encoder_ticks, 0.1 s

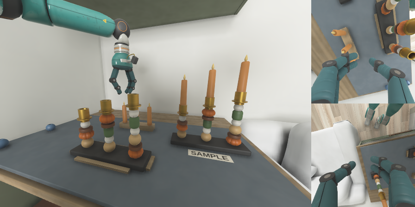R joints 127 57 -78 110 -63 91 150, 391 -70 294, 1 -1 -100, -36 93 -1, 34, tips 0 -26 146, 12 25 147, -12 25 147. L joints 41 111 -22 102 -70 88 -156, 388 488 215, -1 0 -100, -99 -15 1, 26, tips 0 23 146, 12 -21 146, -12 -21 146. Torso joints 448. Base. Head 46 11. Camera 170 67 245, 68 70 -19, 72 -70 0
3491,2691,1159,3299,1330,3085,3756,34,0,-26,146,12,25,147,-12,25,147,2514,3307,1793,3211,1249,3047,276,26,0,23,146,12,-21,146,-12,-21,146,448,0,0,2048,2570,2174

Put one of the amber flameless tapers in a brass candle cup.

3491,2691,1159,3299,1330,3086,3756,34,0,-26,145,12,25,147,-12,25,146,2515,3244,1781,3103,1192,3068,257,27,0,23,146,12,-21,147,-12,-21,147,448,0,0,2048,2570,2174
